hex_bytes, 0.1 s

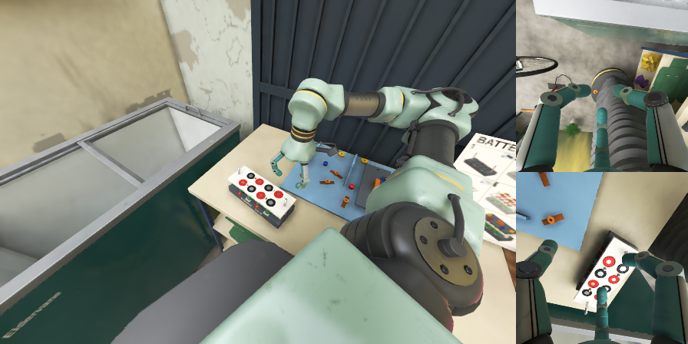R 109 409 366, -2 100 -1, -66 -2 -75, 89, tips 0 -78 147, 36 20 143, -34 19 142. L -484 328 12, 0 100 -1, -5 1 100, 39, tips 0 28 147, 24 -14 147, -24 -14 147. Base. Head -37 47. Camera 1392, 0 73 68, 100 0 0

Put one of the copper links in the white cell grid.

8E573C84B8097FA7FF78E8008008007D17E47DF82F7EB7EF800800800800800800B98800800800800800800800800800800800800800800
